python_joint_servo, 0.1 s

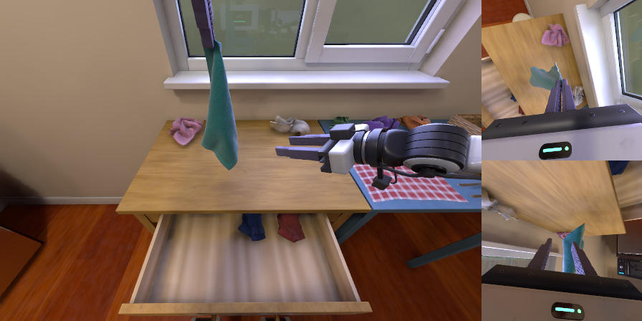R joints 109 70 -114 131 -121 24 -144, 498 -127 998, 62 61 -49, -70 71 -1, 51. L joints 125 8 -91 52 97 -96 -56, 604 72 1218, 43 0 -90, 89 -18 43, 4. Torso joints 318. Base. Head 0 45. Camera 151 0 1289, 71 0 -71, 0 -100 0
right.servo_j([1.896, 1.230, -1.995, 2.278, -2.107, 0.427, -2.522])
right.gripper.move(0.051)
left.servo_j([2.189, 0.142, -1.588, 0.910, 1.699, -1.680, -0.975])
left.gripper.move(0.004)
torso.move(0.318)
base.move(0.000, 0.000, 0.000)
head.move(-0.001, 0.785)

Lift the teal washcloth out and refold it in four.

left.servo_j([2.190, 0.143, -1.588, 0.913, 1.699, -1.679, -0.975])
left.gripper.move(0.000)
